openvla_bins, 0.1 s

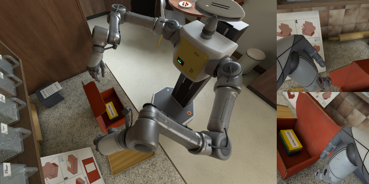R -223 -86 737, 4 64 77, -45 70 -56, 16, tips 15 28 134, 17 73 136, 7 47 80, -11 43 71. L -141 175 519, -32 4 95, 82 -48 30, 15, tips 15 -28 134, 16 -72 135, 7 -47 80, -10 -43 71. Base. Camera 1647, 0 -52 -85

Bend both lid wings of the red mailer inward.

120 126 122 121 151 142 38 128 128 128 128 128 128 128 128 128 128 128 128 128 128 128 128 128 128 37 128 128 128 128 128 128 128 128 128 128 128 128 128 128 128
